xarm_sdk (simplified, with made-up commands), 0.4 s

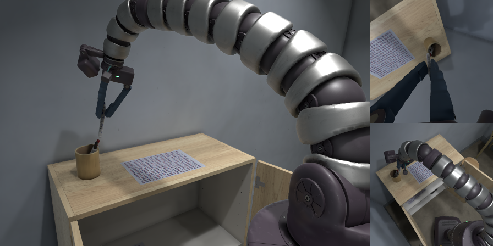R 503 597 247, 15 33 -93, -40 88 25, 11. Camera -339 215 488, 95 10 -29, 11 -99 3
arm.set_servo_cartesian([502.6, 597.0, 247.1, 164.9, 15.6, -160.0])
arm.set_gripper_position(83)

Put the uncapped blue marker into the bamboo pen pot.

arm.set_servo_cartesian([487.7, 640.6, 243.0, 174.6, 27.0, -148.0])
arm.set_gripper_position(0)
